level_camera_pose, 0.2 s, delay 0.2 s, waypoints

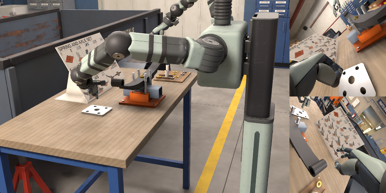R 61 371 1844, 0 100 1, -100 0 9, 35, tips 16 52 96, 37 97 97, 4 100 104, -8 35 50. L -231 519 1452, 13 96 24, -1 25 -97, 0, tips 21 -41 70, 14 -43 105, 5 -37 66, -8 -34 60. Base. Camera 1388, -1 34 94, 100 3 0
R515593711500600501400500509035t500500500i500500500m500500500r500500500 L442630613513596524499525403000t500500500i500500500m500500500r500500500 B500500500

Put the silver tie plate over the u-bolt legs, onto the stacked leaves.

R515593711500600500400500510034t500499499r500500499 L442634613t497503498i500503499m500500496r500500496
